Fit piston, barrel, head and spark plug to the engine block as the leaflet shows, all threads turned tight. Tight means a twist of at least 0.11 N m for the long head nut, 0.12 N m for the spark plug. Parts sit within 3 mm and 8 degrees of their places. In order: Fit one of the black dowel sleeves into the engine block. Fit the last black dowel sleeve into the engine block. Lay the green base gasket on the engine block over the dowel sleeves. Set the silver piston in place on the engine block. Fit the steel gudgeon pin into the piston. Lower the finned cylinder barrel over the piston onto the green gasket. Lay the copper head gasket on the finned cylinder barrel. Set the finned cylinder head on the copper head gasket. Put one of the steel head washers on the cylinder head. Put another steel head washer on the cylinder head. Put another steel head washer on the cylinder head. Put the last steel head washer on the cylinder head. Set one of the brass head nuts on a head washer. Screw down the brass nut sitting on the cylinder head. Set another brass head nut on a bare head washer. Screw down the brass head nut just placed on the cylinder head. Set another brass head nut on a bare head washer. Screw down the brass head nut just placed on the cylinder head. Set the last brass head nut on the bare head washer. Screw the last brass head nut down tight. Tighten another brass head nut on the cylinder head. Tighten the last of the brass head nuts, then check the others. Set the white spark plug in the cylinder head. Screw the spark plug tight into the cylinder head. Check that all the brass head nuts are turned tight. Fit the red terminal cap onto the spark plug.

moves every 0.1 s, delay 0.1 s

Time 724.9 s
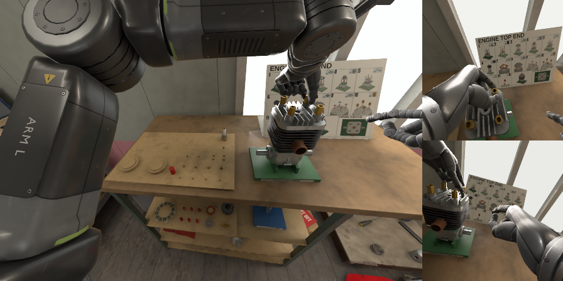C539 R591555306468582547530462587000t533578594i529610621m505540564r490538559l478537555e624519187 L563540339550587505509500400005t515469625i516440625m506456575r490460566l478461560e462500304 E525530

Lt501489497i502508497m500500499r500500499l500500499
Lt502479493i503517492m500500497r500500497l500500497
Lt503473489i505524488l501500497
Li504523489m500500497r500500497
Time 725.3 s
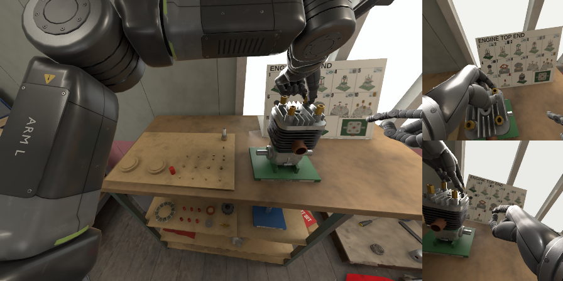C539 R591555306468582547530462587000t533578594i529610621m505540564r490538559l478537555e624519187 L563540339550587505509500400002t515466624i516443625m506456572r490460564l479461557e462500304 E525530

Lt503475490m500500497r500500497l501499498
Lm500500497r500500497l501500498
Lm500500497r500500497l500500498
Lm500500497r500500497l500500498
hold
